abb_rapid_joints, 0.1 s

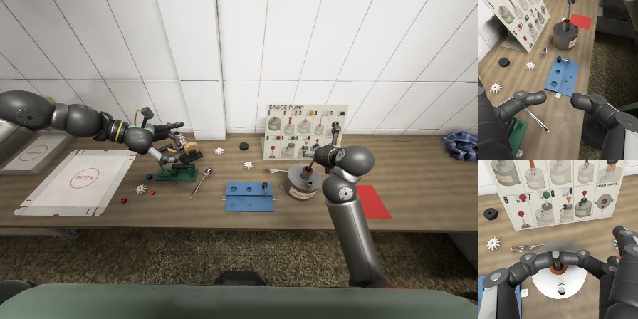R joints 7 18 -10 134 41 -94 71, 556 -296 1103, 72 -9 -68, -9 -100 3, 4, tips 0 -14 129, 23 78 145, 0 8 130, -23 78 145. L joints 47 73 -31 120 -63 27 155, 483 192 1197, 18 -79 -58, -98 -22 0, 29, tips 0 25 129, 23 -101 130, 0 -22 131, -23 -103 129. Torso joints 837. Base. Camera 132 2 1560, 65 1 -76, 1 -100 0
T_ROB_R: MoveAbsJ [6.9,18.3,-9.9,134.3,40.7,-94.2,71.2], vmax, fine, tool0;
T_ROB_R: g_MoveTo 3.9;
T_ROB_R: Set_thumb [0.0,-13.8,128.7];
T_ROB_R: Set_index [23.0,78.1,145.0];
T_ROB_R: Set_middle [0.0,7.8,130.5];
T_ROB_R: Set_ring [-23.0,78.1,144.9];
T_ROB_L: MoveAbsJ [46.9,72.5,-31.0,119.8,-63.1,27.0,155.3], vmax, fine, tool0;
T_ROB_L: g_MoveTo 29.0;
T_ROB_L: Set_thumb [0.0,24.6,128.5];
T_ROB_L: Set_index [23.0,-101.4,130.4];
T_ROB_L: Set_middle [0.0,-22.2,130.6];
T_ROB_L: Set_ring [-23.0,-102.6,129.2];
Set_torso [836.8];
Set_base [0.0,0.0,0.0];

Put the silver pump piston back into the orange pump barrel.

T_ROB_R: MoveAbsJ [6.3,17.6,-9.6,134.1,40.9,-93.3,70.5], vmax, fine, tool0;
T_ROB_R: g_MoveTo 0.0;
T_ROB_R: Set_thumb [0.0,0.2,119.2];
T_ROB_R: Set_index [23.0,78.0,145.0];
T_ROB_R: Set_middle [0.0,-14.2,113.5];
T_ROB_R: Set_ring [-23.0,78.1,145.0];
T_ROB_L: g_MoveTo 29.7;
T_ROB_L: Set_thumb [0.0,25.2,128.6];
T_ROB_L: Set_index [23.0,-102.5,129.3];
T_ROB_L: Set_middle [0.0,-22.4,130.7];
T_ROB_L: Set_ring [-23.0,-101.9,130.0];
Set_base [0.0,-0.1,0.0];
